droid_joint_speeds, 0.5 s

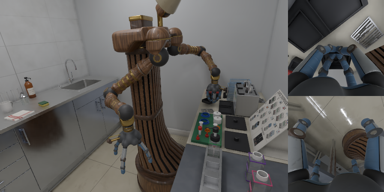R joints -6 -58 71 130 54 -97 -131, 2 -616 57, 0 0 -100, 0 100 0, 195, tips 0 -110 179, 109 0 179, 0 109 179, -109 0 179. L joints 66 83 -122 133 -118 72 -12, 440 272 54, 0 0 -100, 9 -100 0, 2, tips 0 10 177, 10 0 177, -1 -11 177, -11 -1 177. Torso joints 362. Base. Camera 383 -1243 695, -37 86 -36, 93 36 -9

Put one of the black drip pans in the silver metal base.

[0.00, 0.00, 0.00, 0.00, 0.00, 0.00, 0.00, 0.00, 0.000, 0.000, 0.000, 0.000, 0.000, 0.000, 0.000, 0.000, 0.000, 0.000, 0.000, 0.000, -0.15, 0.11, -0.03, -0.02, 0.06, -0.11, -0.57, 1.00, 0.000, 0.000, 0.000, 0.000, 0.000, 0.000, 0.002, 0.000, 0.000, 0.000, 0.002, 0.000, 0.000, 0.000, 0.000, 0.000]
